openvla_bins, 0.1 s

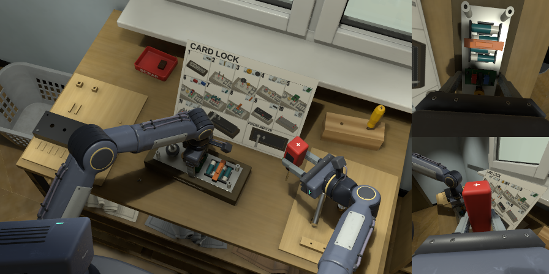R 231 54 1270, -64 -47 61, 74 -58 33, 42. L -24 73 1502, -2 49 87, -43 79 -45, 86. Base. Camera 1413, 1 -49 -87

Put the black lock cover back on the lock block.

128 128 128 128 128 128 74 128 125 123 128 128 128 200 128 128 128
